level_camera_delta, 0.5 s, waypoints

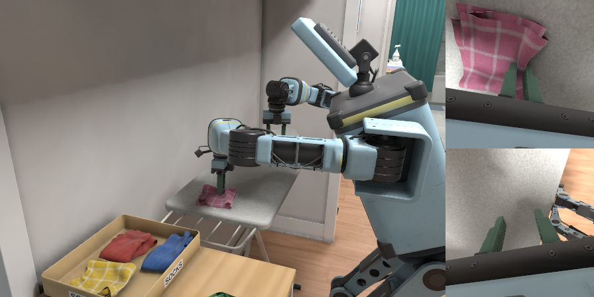R 216 454 1426, 0 100 0, 100 0 -4, 47. L -10 565 1185, -4 99 -11, 25 11 96, 11. Base. Camera 1466, 0 33 95, 100 1 0

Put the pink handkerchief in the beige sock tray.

R500500500 L483362436489502503495 B500500500
